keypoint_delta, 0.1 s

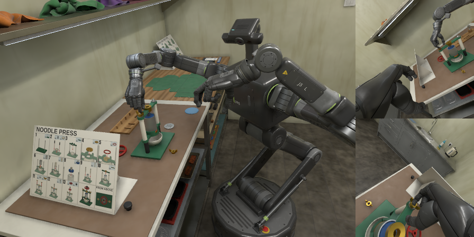R -216 484 1000, 0 100 0, -10 0 -99, 19, tips 17 19 125, 17 62 123, 6 44 74, -10 40 66, -22 39 59. L 74 350 703, -29 95 7, 92 30 -24, 66, tips 15 -6 124, 24 -87 125, 7 -88 125, -10 -41 66, -21 -39 60. Base. Camera 736, -5 48 88, 99 10 0

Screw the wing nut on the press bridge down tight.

R489504496502501510498501491t499500500i498520503m500500500r500500499l500500499 L499501498496499501504502498t500500500i500500500m500500500r500500500l500500500 B500500501
